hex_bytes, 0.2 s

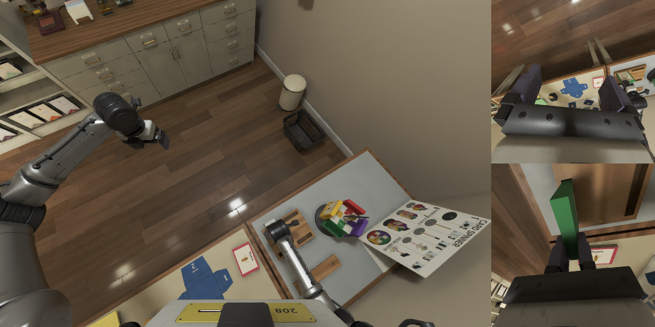R 129 918 -6, 0 100 0, 51 0 -86, 18. L -325 542 277, 0 100 0, 100 0 0, 94. Base. Camera 1054, 0 94 35, 100 0 0

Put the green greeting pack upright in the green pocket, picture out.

8378246E68007FD79DD55800800800800800800000800800800
